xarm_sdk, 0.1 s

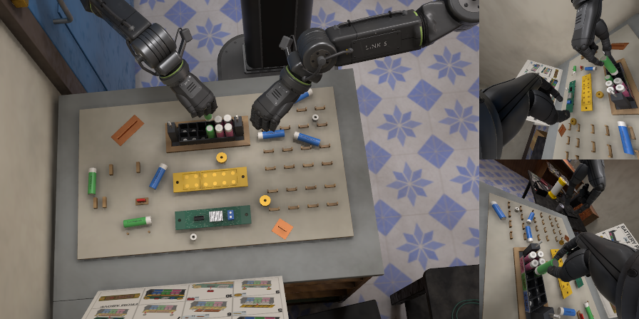R 417 -210 153, 4 0 -100, 70 71 3, 5, tips 17 27 105, 17 52 106, 6 38 53, -9 36 47, -18 35 43. L 482 -79 201, 19 -11 -98, -52 83 -20, 11, tips 13 -23 105, 13 -56 106, 5 -37 62, -8 -34 55, -18 -33 50. Base. Camera 960 -101 1364, -32 -3 -95, 7 100 -6
right.set_servo_cartesian([416.7, -210.1, 152.7, 178.1, 1.7, 135.2])
right.set_gripper_position(55)
right.move_thumb(16.6, 27.2, 104.6)
right.move_index(16.7, 51.9, 105.6)
right.move_middle(5.6, 38.1, 52.8)
right.move_ring(-9.0, 35.9, 46.8)
right.move_little(-18.2, 34.7, 42.9)
left.set_servo_cartesian([482.1, -79.3, 201.5, -168.5, 5.7, -146.8])
left.set_gripper_position(116)
left.move_thumb(12.5, -22.8, 104.8)
left.move_index(13.0, -56.1, 105.7)
left.move_middle(5.4, -36.6, 62.0)
left.move_ring(-8.0, -34.1, 55.5)
left.move_little(-17.7, -33.0, 50.2)
base.move(0.0, 0.0, 0.0)

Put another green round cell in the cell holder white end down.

right.set_servo_cartesian([417.5, -210.1, 151.8, 178.2, 2.1, 135.2])
right.set_gripper_position(0)
right.move_thumb(18.0, 46.3, 97.5)
right.move_index(16.7, 33.4, 98.3)
right.move_middle(5.6, 38.2, 52.7)
right.move_ring(-9.2, 36.1, 46.5)
right.move_little(-17.9, 34.7, 43.0)
left.set_servo_cartesian([482.2, -79.5, 201.4, -168.5, 5.7, -146.8])
left.set_gripper_position(118)
left.move_thumb(12.4, -22.7, 104.8)
left.move_index(12.9, -56.0, 105.7)
left.move_middle(5.4, -36.5, 62.0)
left.move_ring(-8.0, -34.2, 55.6)
left.move_little(-17.5, -33.0, 50.2)
base.move(0.0, -0.1, 0.0)
